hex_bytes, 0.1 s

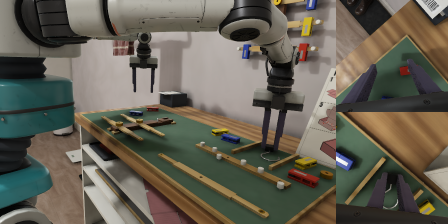R 321 247 666, 2 100 5, 93 0 -36, 22. L -116 166 1153, -2 97 25, 100 0 7, 72. Base. Camera 279, 1 23 97, 100 -4 0

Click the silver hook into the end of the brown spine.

8147E27618038007C7FF6800800800800800800702800800800
